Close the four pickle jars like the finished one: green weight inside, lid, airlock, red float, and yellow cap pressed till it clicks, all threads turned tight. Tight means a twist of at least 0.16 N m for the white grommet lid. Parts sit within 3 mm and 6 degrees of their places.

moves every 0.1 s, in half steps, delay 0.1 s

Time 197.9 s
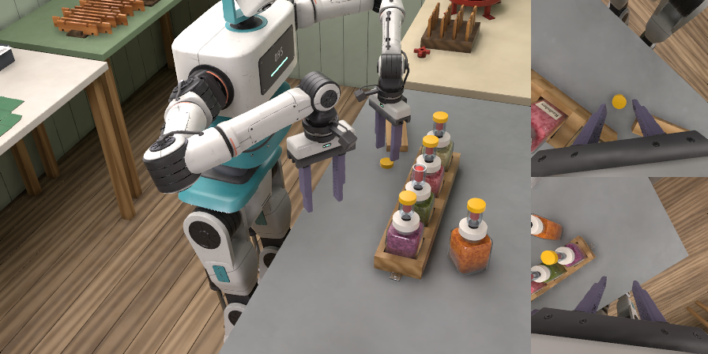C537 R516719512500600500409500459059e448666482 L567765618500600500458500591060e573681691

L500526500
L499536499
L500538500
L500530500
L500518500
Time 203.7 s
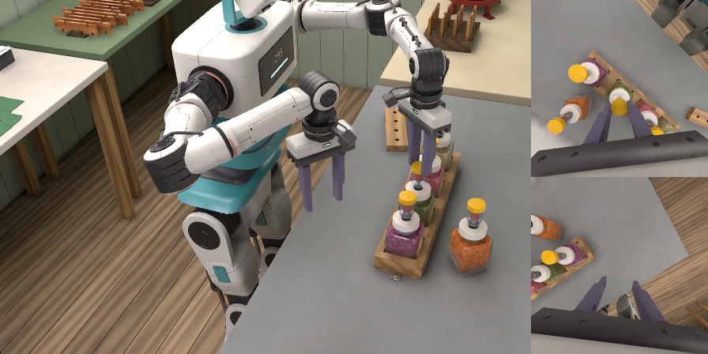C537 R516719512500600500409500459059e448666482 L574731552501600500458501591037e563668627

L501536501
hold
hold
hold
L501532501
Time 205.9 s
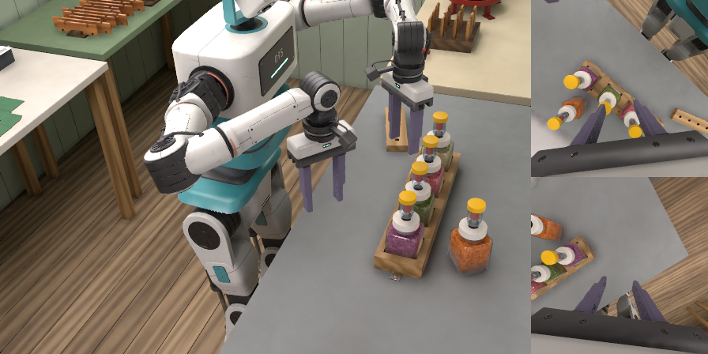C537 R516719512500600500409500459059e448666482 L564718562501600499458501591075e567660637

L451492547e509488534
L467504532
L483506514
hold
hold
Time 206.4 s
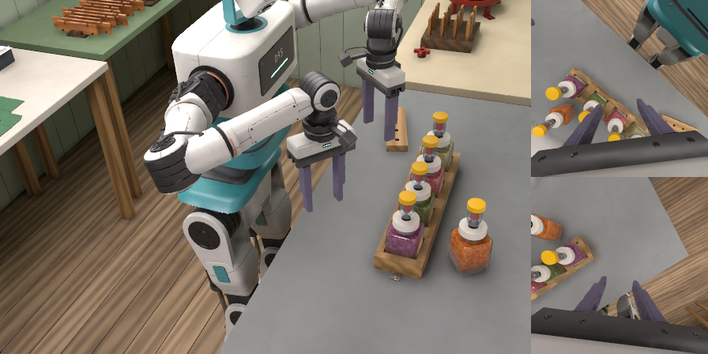C537 R516719512500600500409500459059e448666482 L553716573501600499458501591080e569657647

hold
L500502500
hold
hold
hold
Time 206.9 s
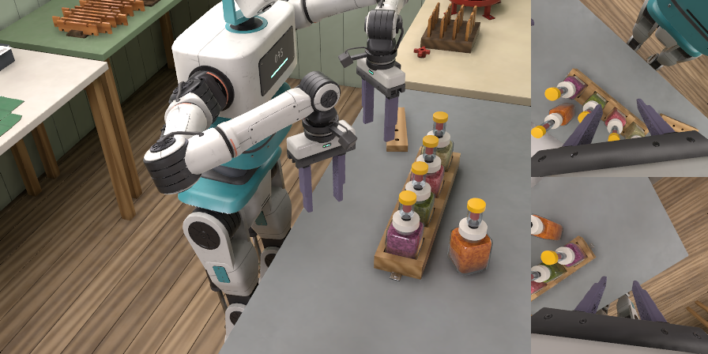C537 R516719512500600500409500459059e448666482 L553716573500600500458500591080e569657646

hold
hold
hold
hold
hold
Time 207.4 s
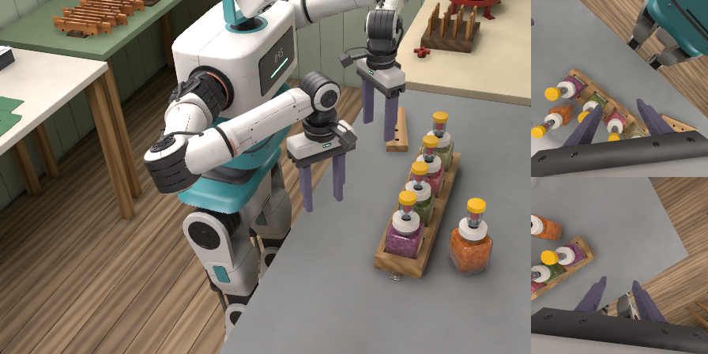C537 R516719512500600500409500459059e448666482 L553716573500600500458500591080e569657646

hold
hold
hold
hold
hold
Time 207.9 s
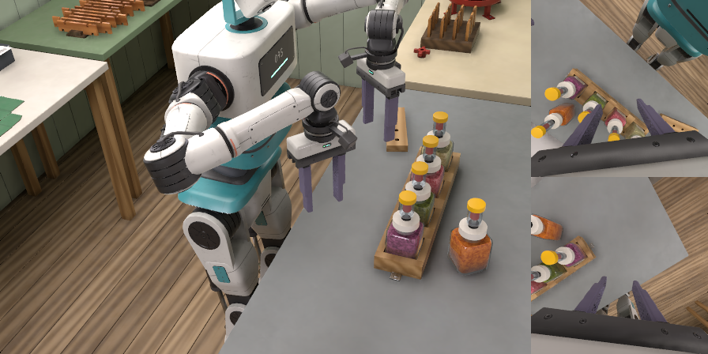C537 R516719512500600500409500459059e448666482 L553716573500600500458500591080e569657646

done
